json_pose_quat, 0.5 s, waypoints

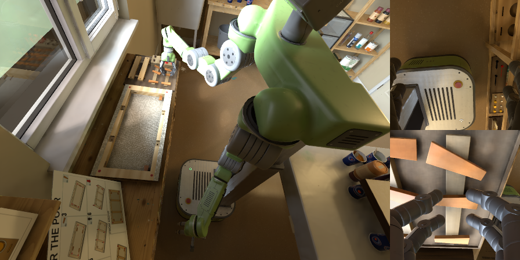R 403 -591 819, -1 21 -98, -100 -9 0, 27, tips 18 -22 146, 18 21 147, -18 22 147, -18 -21 146. L 148 348 572, 0 0 -100, 99 -11 0, 126, tips 18 74 147, 18 -74 147, -18 -74 147, -18 74 147. Base. Camera 276 436 1636, -9 -57 -82, -99 -5 14
{"right": {"position": [0.403, -0.591, 0.819], "rotation": [0.072, -0.733, 0.672, 0.077], "gripper": 0.027, "thumb": [0.018, -0.022, 0.146], "index": [0.018, 0.021, 0.147], "middle": [-0.018, 0.022, 0.147], "ring": [-0.018, -0.021, 0.146]}, "left": {"position": [0.148, 0.348, 0.572], "rotation": [0.001, -0.746, -0.666, 0.000], "gripper": 0.126, "thumb": [0.018, 0.074, 0.147], "index": [0.018, -0.074, 0.147], "middle": [-0.018, -0.074, 0.147], "ring": [-0.018, 0.074, 0.147]}, "base": [0.000, 0.000, 0.000]}

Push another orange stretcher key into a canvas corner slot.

{"right": {"position": [0.403, -0.589, 0.843], "rotation": [0.072, -0.727, 0.679, 0.075], "ring": [-0.018, -0.022, 0.146]}}
